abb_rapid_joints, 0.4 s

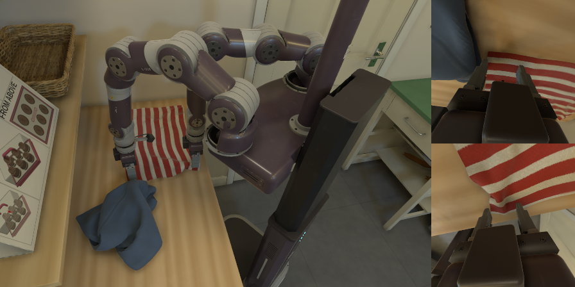R joints -52 79 -4 105 0 -1 -1, 281 91 877, 0 1 -100, 79 -61 0, 56. L joints 18 57 39 76 2 9 40, 404 302 881, 0 -1 -100, 87 -49 0, 65. Torso joints 909. Base. Camera -249 636 1755, 43 -55 -72, -73 -67 7
T_ROB_R: MoveAbsJ [-51.8,78.7,-4.1,105.3,-0.1,-0.5,-0.7], vmax, fine, tool0;
T_ROB_R: g_MoveTo 55.7;
T_ROB_L: MoveAbsJ [18.3,57.0,38.6,76.0,1.9,8.7,40.2], vmax, fine, tool0;
T_ROB_L: g_MoveTo 64.5;
Set_torso [908.8];
Set_base [0.0,0.0,0.0];

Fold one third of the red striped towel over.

T_ROB_R: MoveAbsJ [-51.7,80.8,-3.8,103.3,-0.2,-0.9,-0.6], vmax, fine, tool0;
T_ROB_L: MoveAbsJ [18.3,60.7,38.4,73.2,2.0,7.9,40.1], vmax, fine, tool0;
Set_base [-0.1,0.1,0.0];
